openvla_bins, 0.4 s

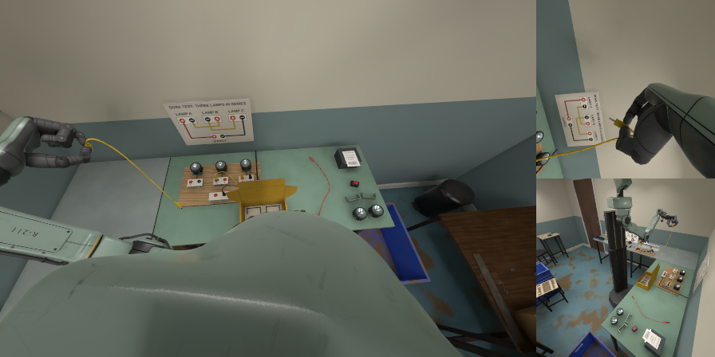R -472 -91 477, 59 -16 79, -44 -89 15, 0, tips 23 42 129, 25 65 131, 9 54 76, -14 52 67. Base. Camera 950, 0 -50 -86

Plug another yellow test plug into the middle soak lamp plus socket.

103 145 117 133 125 130 1 128 128 128 128 128 128 128 128 128 128 128 128 128 128 128
